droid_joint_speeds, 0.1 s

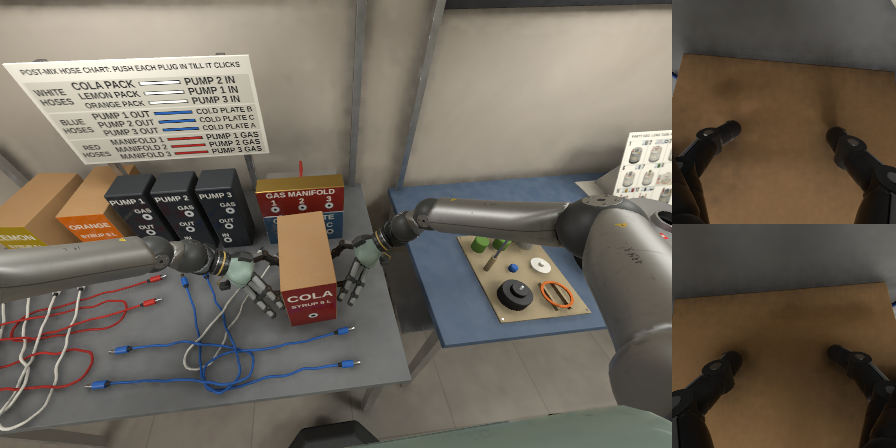R joints 72 39 -107 80 -26 31 -45, 551 -63 78, -4 78 -63, -100 -5 0, 74, tips 0 -46 145, 23 102 129, 0 46 146, -23 102 129. L joints 80 44 -122 87 -10 29 -34, 543 94 82, 3 -79 -62, 100 5 -1, 75, tips 0 47 145, 23 -101 130, 0 -46 146, -23 -101 131. Torso joints 815. Base. Camera 133 -12 740, 66 -8 -75, -13 -99 0

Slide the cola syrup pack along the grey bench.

[-0.02, -0.06, 0.02, -0.01, 0.00, -0.04, 0.03, 0.40, 0.000, 0.000, 0.000, 0.000, 0.000, 0.000, 0.000, 0.000, 0.000, 0.000, 0.000, 0.000, -0.01, -0.06, 0.03, 0.00, -0.01, -0.05, 0.04, 0.41, 0.000, 0.000, 0.000, 0.000, 0.000, 0.000, 0.000, 0.000, 0.000, 0.000, 0.000, 0.000, 0.000, 0.000, 0.000, 0.00]
